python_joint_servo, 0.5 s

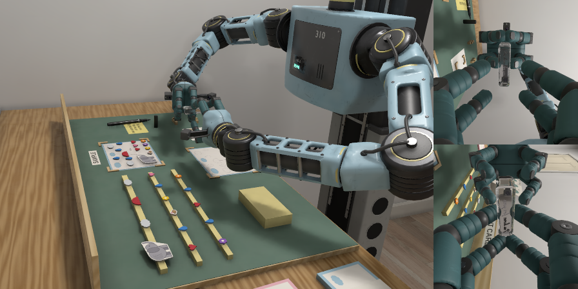R joints 69 72 -101 119 18 32 44, 420 -78 141, 25 97 -2, -1 3 100, 8, tips 19 -12 131, 19 12 131, -19 6 130, -19 -6 130. L joints 43 53 -69 111 -22 35 -102, 400 -16 142, 1 -100 0, 0 0 100, 30, tips 19 23 131, 19 -23 131, -19 -23 131, -19 23 131. Torso joints 633. Base. Camera 737 875 451, -36 -85 -37, -93 37 5
right.servo_j([1.204, 1.263, -1.759, 2.069, 0.314, 0.563, 0.762])
right.gripper.move(0.008)
right.move_thumb(0.019, -0.012, 0.131)
right.move_index(0.019, 0.012, 0.131)
right.move_middle(-0.019, 0.006, 0.130)
right.move_ring(-0.019, -0.006, 0.130)
left.servo_j([0.753, 0.919, -1.205, 1.944, -0.376, 0.608, -1.785])
left.gripper.move(0.030)
left.move_thumb(0.019, 0.023, 0.131)
left.move_index(0.019, -0.023, 0.131)
left.move_middle(-0.019, -0.023, 0.131)
left.move_ring(-0.019, 0.023, 0.131)
torso.move(0.633)
base.move(0.000, 0.000, 0.000)

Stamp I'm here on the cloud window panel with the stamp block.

right.servo_j([1.181, 1.253, -1.745, 2.062, 0.351, 0.572, 0.739])
right.gripper.move(0.000)
right.move_thumb(0.019, -0.006, 0.129)
right.move_index(0.019, 0.002, 0.128)
right.move_middle(-0.019, -0.001, 0.127)
right.move_ring(-0.019, 0.001, 0.127)
left.servo_j([0.755, 0.909, -1.209, 1.941, -0.380, 0.601, -1.783])
left.move_index(0.019, -0.024, 0.132)
left.move_middle(-0.019, -0.023, 0.132)
